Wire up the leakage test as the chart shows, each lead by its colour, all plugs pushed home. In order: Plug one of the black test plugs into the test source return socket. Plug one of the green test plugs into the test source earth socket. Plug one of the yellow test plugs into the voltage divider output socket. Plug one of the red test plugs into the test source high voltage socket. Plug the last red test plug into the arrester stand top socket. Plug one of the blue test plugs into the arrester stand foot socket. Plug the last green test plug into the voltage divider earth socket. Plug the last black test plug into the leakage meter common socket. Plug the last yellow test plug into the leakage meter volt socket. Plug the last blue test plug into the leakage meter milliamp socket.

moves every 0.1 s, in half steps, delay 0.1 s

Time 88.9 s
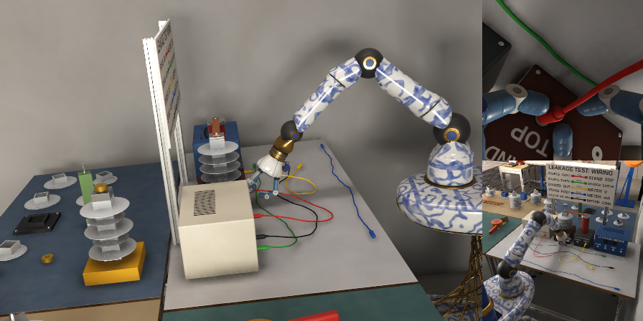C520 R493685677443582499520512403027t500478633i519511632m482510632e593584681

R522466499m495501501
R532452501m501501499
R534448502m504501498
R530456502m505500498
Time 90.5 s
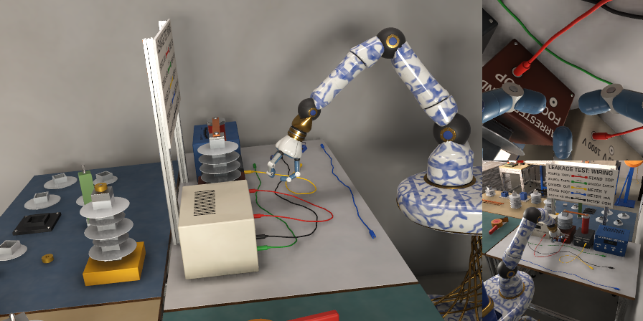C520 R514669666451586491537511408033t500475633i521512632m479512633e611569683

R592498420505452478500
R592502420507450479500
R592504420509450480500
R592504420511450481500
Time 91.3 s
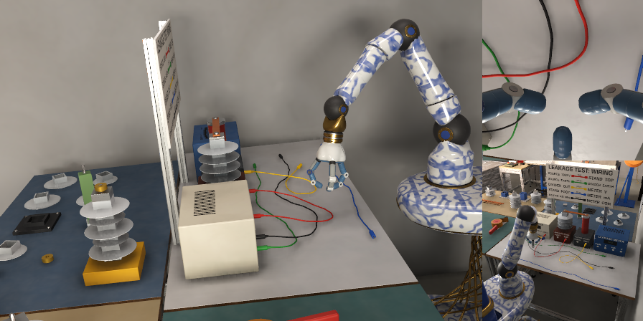C520 R553670633485597482589505454033t500475633i521512632m479512633e620564680

R593518419518450488500
R589522423517452490500
R588524425517456492500
R575528435513466495500
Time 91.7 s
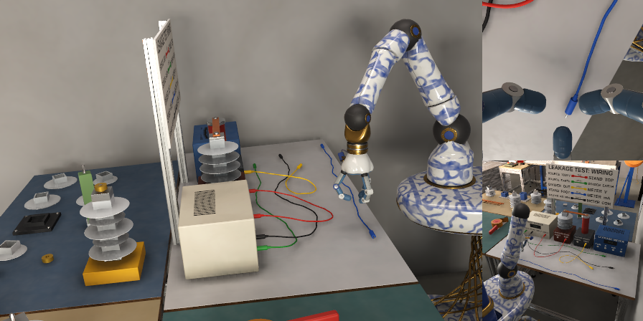C520 R572674617497600493599502488033t500475633i521512632m479512633e618563670

R560532448508478497500
R543528462503488499500
R528522477
R514514489
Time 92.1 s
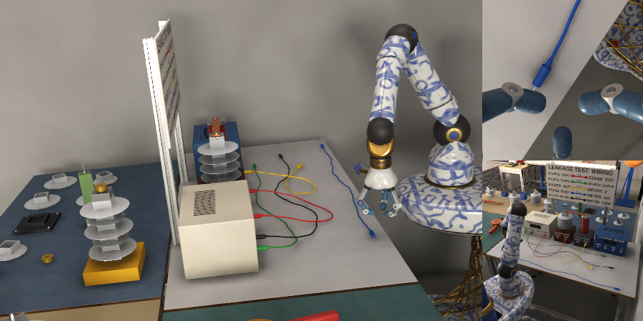C520 R586680606500600500600500506033t500475633i521512632m479512633e613565662

hold
hold
hold
R494506504
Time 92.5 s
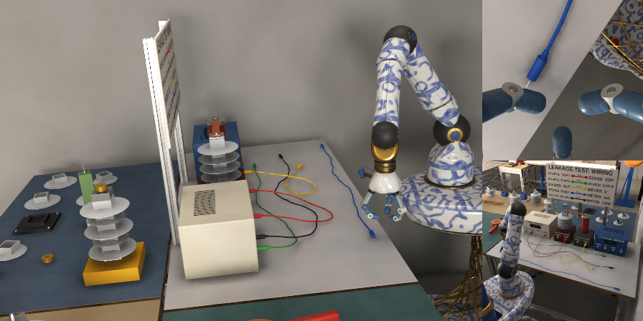C520 R587682604500600500600500507033t500475633i521512632m479512633e612566661

R485514504
R478526506500502500500
R473536508502504501500
R473544508
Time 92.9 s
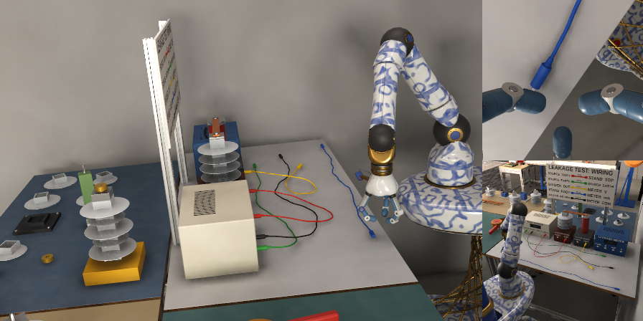C520 R585685605500600500600500506033t500475633i521512632m479512633e609568661

R476544505500502500500
R485538504
R492530503
R497520501
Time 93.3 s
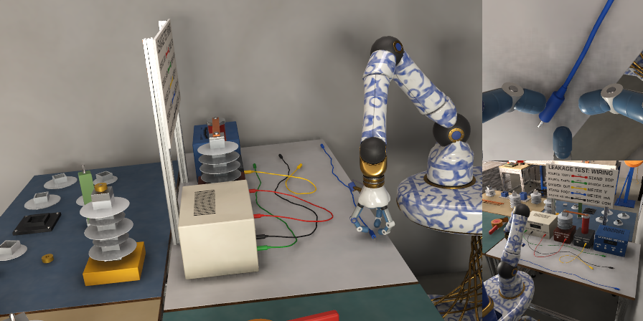C520 R580694606501600500600499504033t500475633i521512632m479512633e601573659

R498510499
R500504500
hold
hold
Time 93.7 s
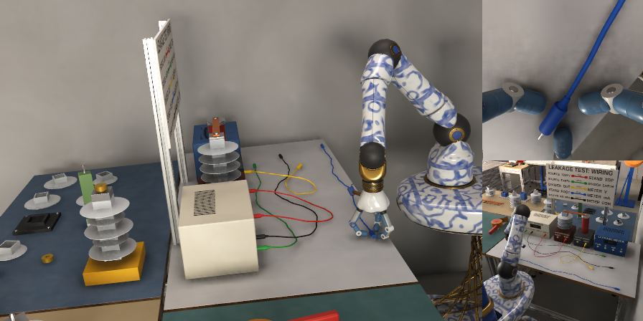C520 R579697606500600500600500504033t500475632i521512632m479512632e600575658

Rt500506500i496498500m504498500
R501500498
R501500498500498500500i496498500
Rt500503500i496498500m504498500
Rt500503500i496498500m504498500
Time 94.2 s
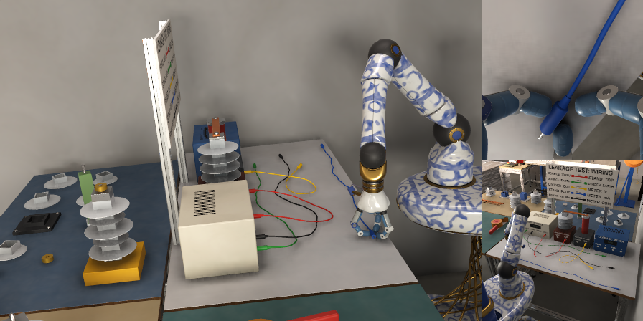C520 R579697606500600500600500505024t500481632i517510632m482510632e600575658

Ri496497500m504498500
Rt500503500i496497500m504497500
Rt500498500i496497500m499500500
Rt500502499i497498498m503498498
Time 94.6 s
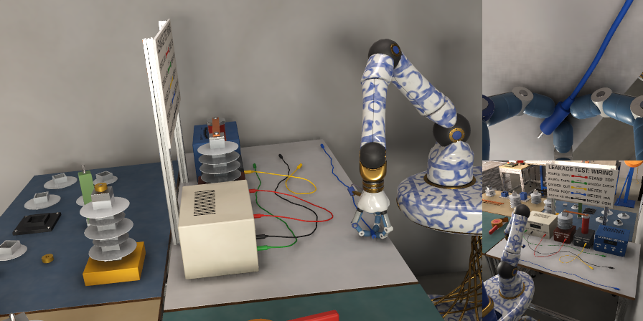C520 R579697606500600500600500505016t500483632i513508632m486509632e600575658

Rt500508495i490494492m511493492
Rt500514491i485491487m517490487
Rt500511493i488492490m512492491
R500496500t500511494i490492492
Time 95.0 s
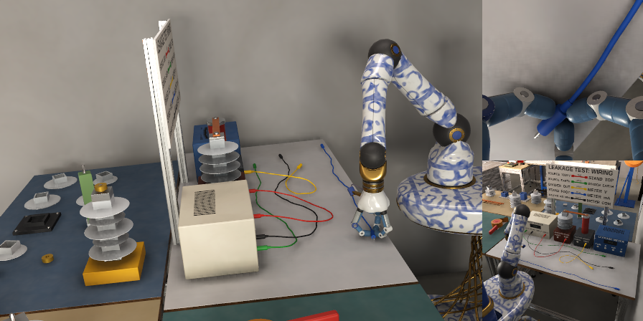C520 R579697606500600500600500505009t500484631i508507630m492507629e600575658

R500488500m508492493
R500472500
R500458500t500511494i490492492
R499454502
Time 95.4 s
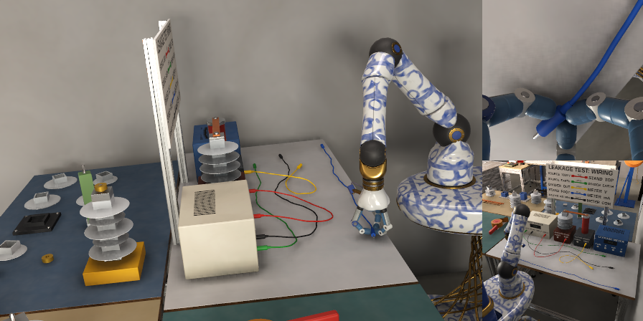C520 R579694606500600500600500505008t500485631i508507630m494507629e601573659

R500460500t500513493i487490490m510490491
R500476500t500514491i486489487m512489488
Ri486489488m511489489
Rt500512493i489491491m509491492
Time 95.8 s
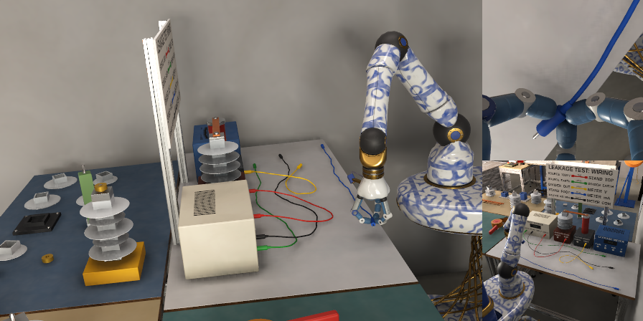C520 R579686606500600500600500505007t500485632i508507630m494508630e606570661

hold
R499498502500502500500
R492488508498506499500
R481476518496514500500
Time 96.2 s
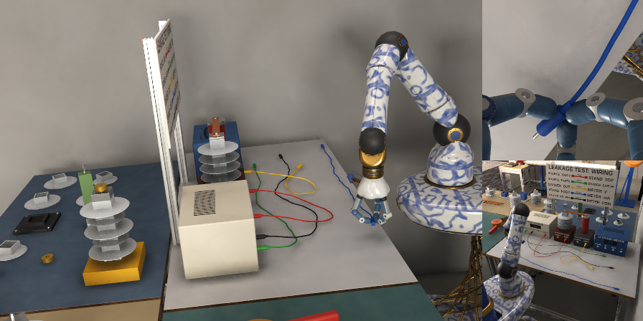C520 R579686606500600500600500505007t500485632i508507631m494508630e606570662

R461464538493528501500
R440460557489542504500
R424468569487550505500
R414480576486554507500t500513492i488490489m510490490
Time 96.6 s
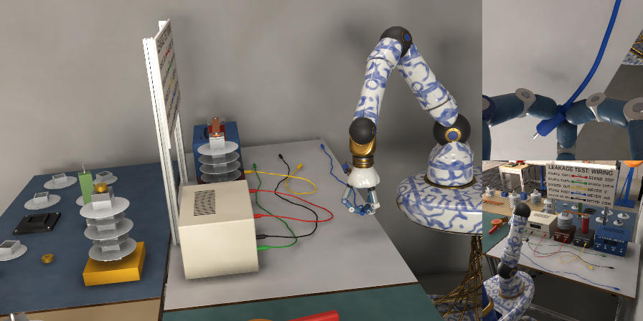C520 R572679613498600495599501486007t500485632i508507631m494508630e611567668

R411490579486558507500t500515491i486489487m511489488
R408496580487558510500t500516490i484488486m513488487
R407502577488556512500t500517489i483488484m514487485
R407506572490556513500
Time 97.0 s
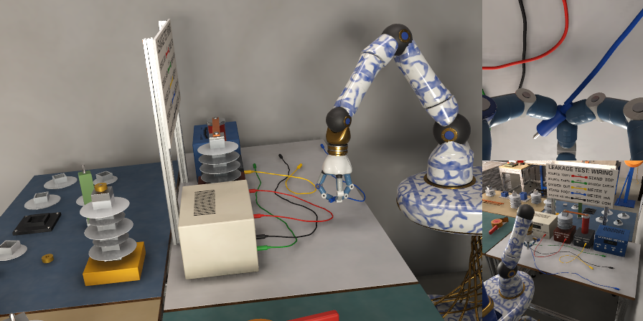C520 R553677629490599487585502448007t500486632i507507631m494508630e613567676

R406510570492558514500
R403514566494556515500
R402518564495556515500
R400524558497554516500
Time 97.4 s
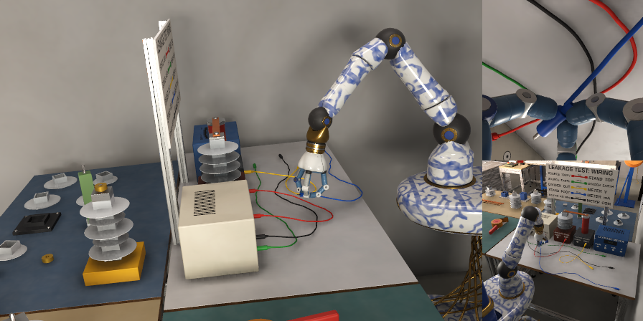C520 R532678644476596487557503418007t500486632i507508631m494508630e608570679

R402528548500546515500
R406530539501536513500
R419528525500524509500
R437526514
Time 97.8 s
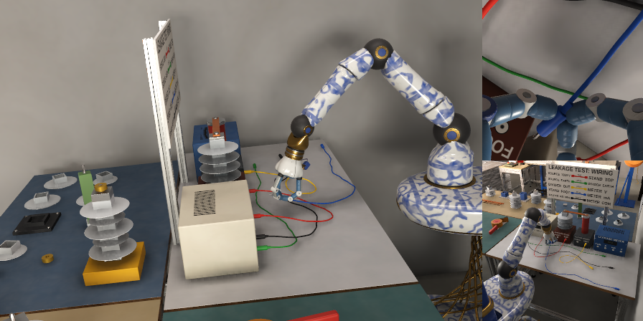C520 R512684655464593495526505404007t500486632i507508631m494508630e597578676

R458520506501504503500
R475512502
R490506498t500515490i485488486m513488487
Rt500512493i489490490m509490491
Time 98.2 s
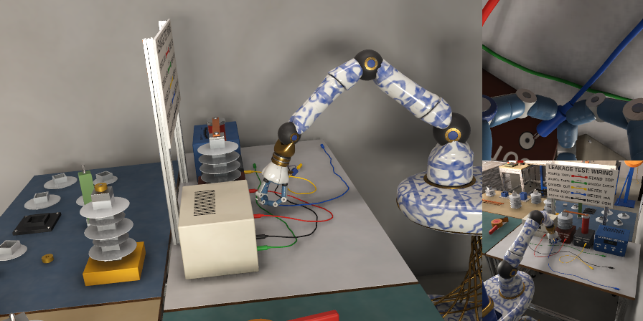C520 R502688658462593497521505402007t500486632i507508631m494508630e591585675

R501500498
hold
hold
R494500499
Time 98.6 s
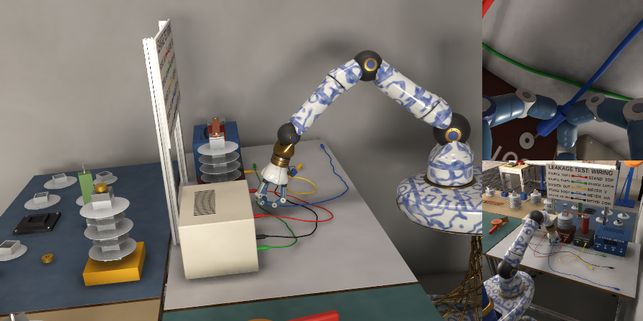C520 R501688657462592497521506402007t500486632i507508631m494508630e590585675

R487500499
R481502498
R478500499501500503500
R479502497
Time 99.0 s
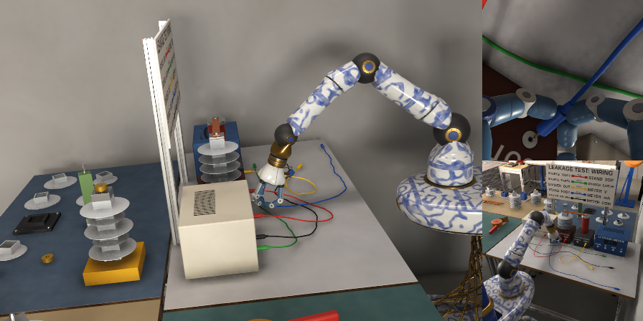C520 R498688657462592497521506402007t500486632i507508631m494508630e589587675

R485502495
R491502496
R494500499
R496498500t500513492i488489489m510489490
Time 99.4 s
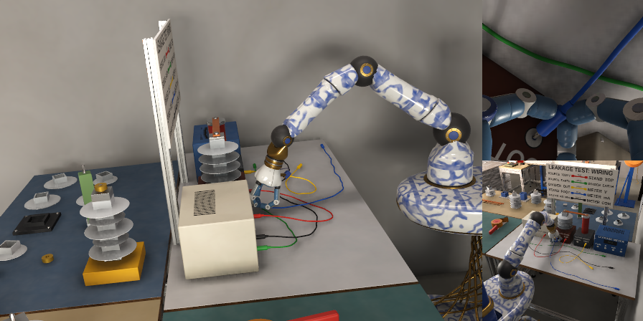C520 R496689657461592498521506402007t500486632i507508631m495508630e587589674

Rt500515491i486488487m512488488
Rt500516489i484487485m513487486
Rt500517489i483487484m514487485
hold
R498496499
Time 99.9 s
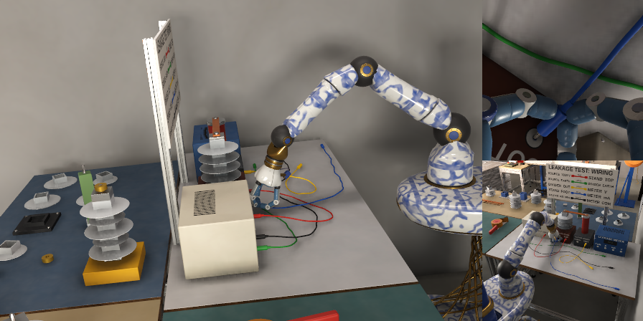C520 R495689657461592498521506402007t500486632i508507631m495508631e587589674

R498492499499500502500
R497488501499500506500
R499486502500502511500
R498482499499502517500
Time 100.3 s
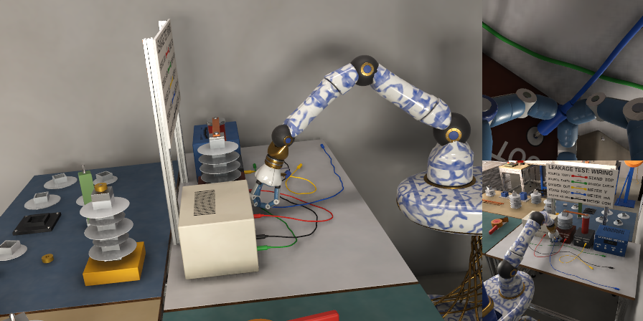C520 R496688657460591498520506402007t500486632i508508631m495508631e588588674

R496484498499504522500
R495484498498504523500
R495484498499502522500
R496486498500502520500t500518487i482487483m513486484
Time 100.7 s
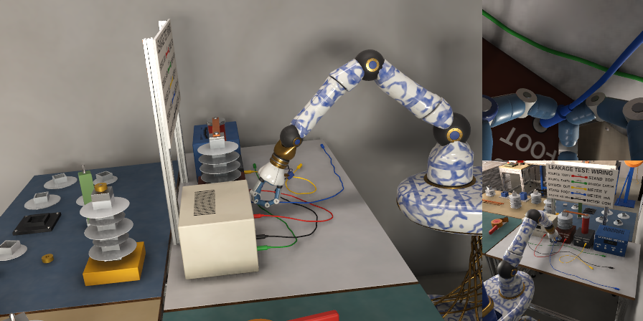C520 R495686657448585498517508402006t500486633i508507631m496508631e591583670

R496488498501502513500
R496494498500500504500
R496498500
R494500499499500497500
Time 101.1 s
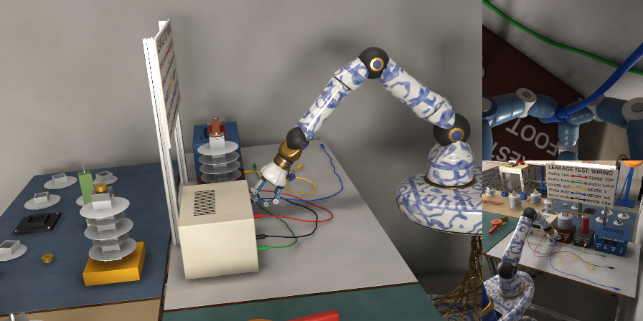C520 R495685657441581499515510402006t500485634i507507631m496508631e593581665

R495500498500500496500
hold
hold
R494500499
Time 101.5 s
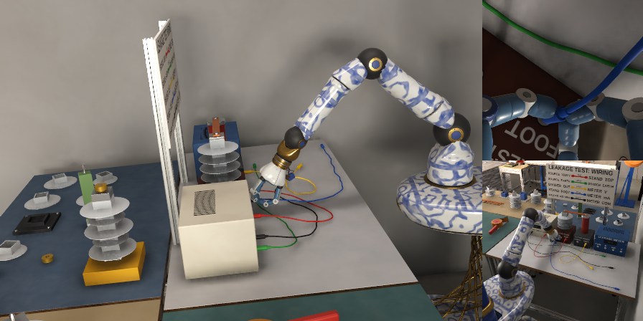C520 R495685657443582499516509402006t500486634i507507631m497508630e592582667

R490500498
R486498498
R482498496
R480498496
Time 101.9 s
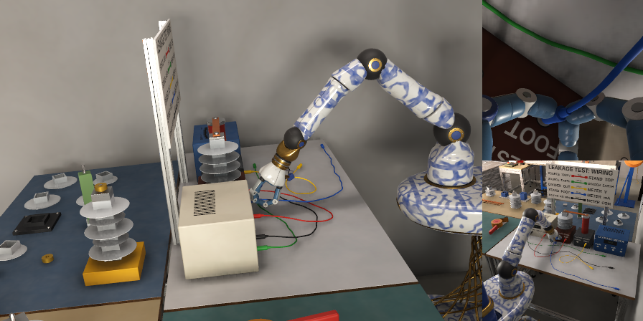C520 R494685657443582499515509402006t500486633i508507631m497508630e592582667

R483498495
R486496496
hold
hold
R491496496
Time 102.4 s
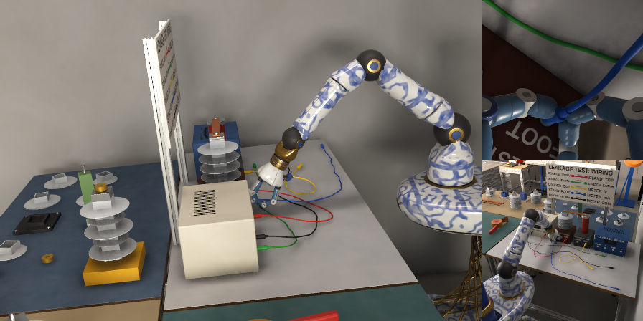C520 R493685657443582499515509402006t500486633i508506630m497508630e591583667

R493496497
R496498498
R502498501
R504498500
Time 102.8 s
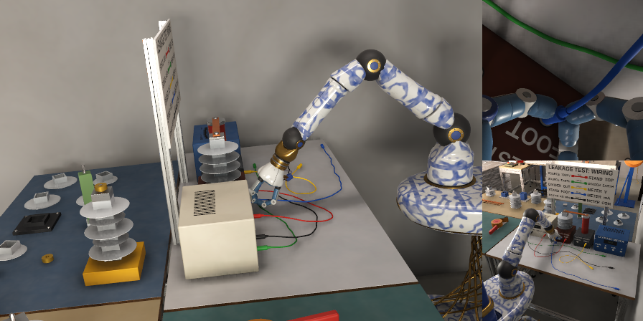C520 R493685657443582499516509402006t500486633i508506631m497508630e591583667

R504498500
R504498500
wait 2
Rt500516488i485489486m512489486
Rt500507493i495495494m503495494
Rt500496498i507502500m490502500
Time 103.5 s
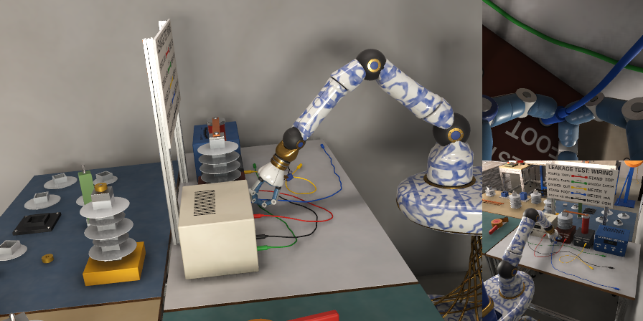C520 R493685657443582498516509402006t500486633i507506631m496508631e591583667

R503498499t500492500i512505502m486505502
Rt500493500m485505503
Ri508503502m490502502
Rt500499500i503501501m491501502
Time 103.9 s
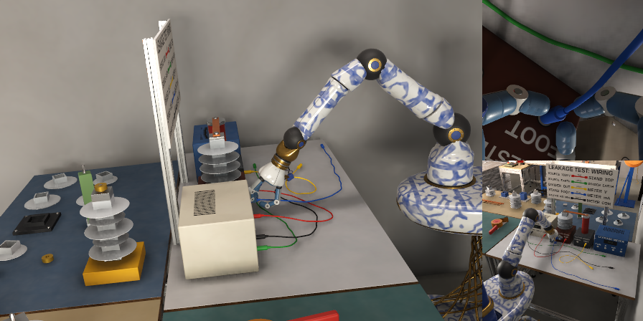C520 R494685657443582498516509402024t500478633i517511632m486512631e592582667

Rm491500503
Rm491500503
Rm490500504
Rm490500504
R498498499m489500504
R499498497
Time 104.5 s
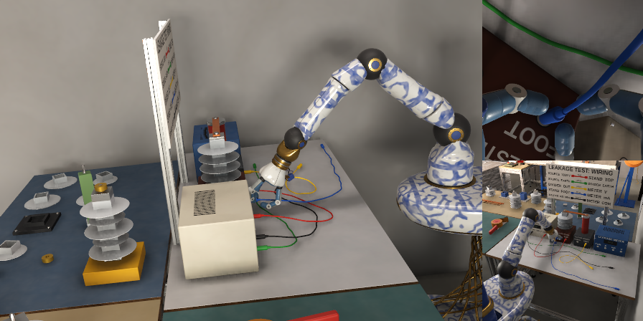C520 R494685657443582498516509402027t500478633i519511633m484511632e592582667

R500498496m489500503
R503492497m489500503
R510480498
R520466500
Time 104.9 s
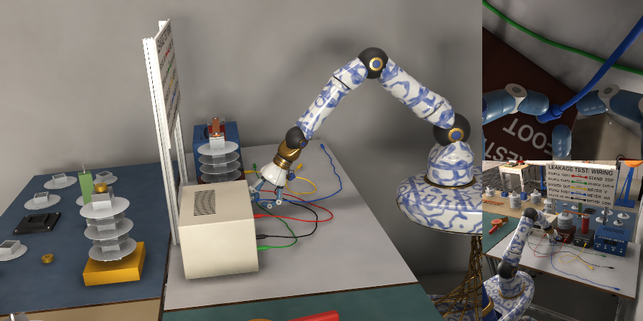C520 R495684656443582498516509402029t500478633i519511633m479510633e592581666

R530452500
R536450503m503501499
R530454502m507501498
R519470502m508500498
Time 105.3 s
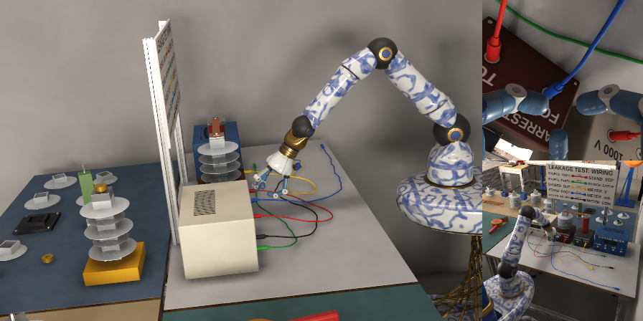C520 R501675656442582498516509402032t500478633i519511633m474511634e600575667

R509486500
hold
hold
hold
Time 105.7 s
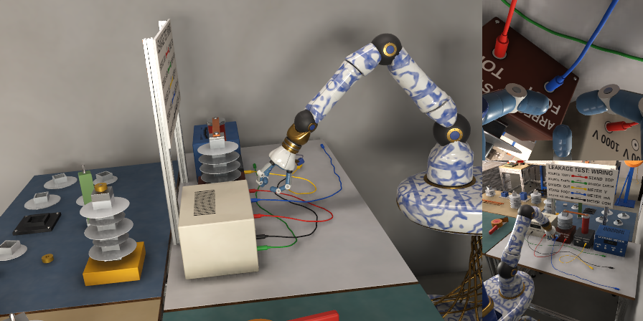C520 R503672656443582498516509402028t500478633i519511633m481511633e603572668

B501497500
B502489500
B504477500
B506466500
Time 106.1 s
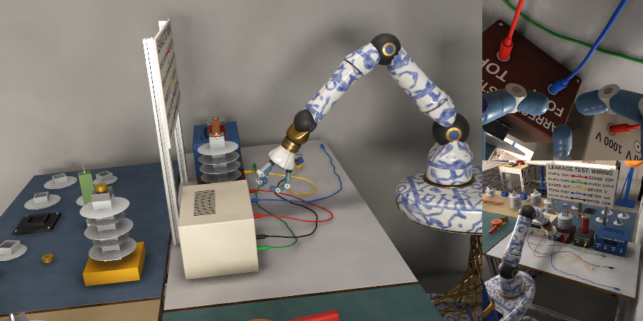C520 R503672659443582499516509402028t500478633i519511633m481511633e603572670

B509456500
B511447500
B512440501
R501500503 B512435501
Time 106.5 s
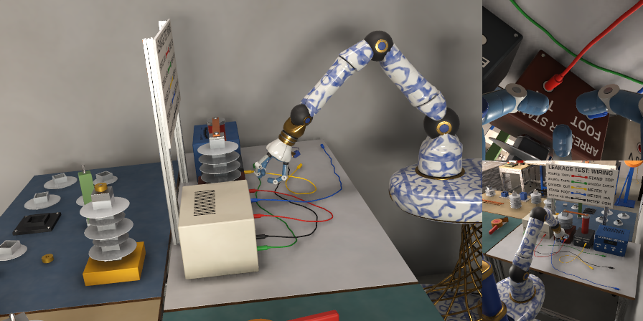C520 R501672679443582499516509402028t500478633i519511633m481511633e602572688

B513433500
B513434500
B512437500
B511442500
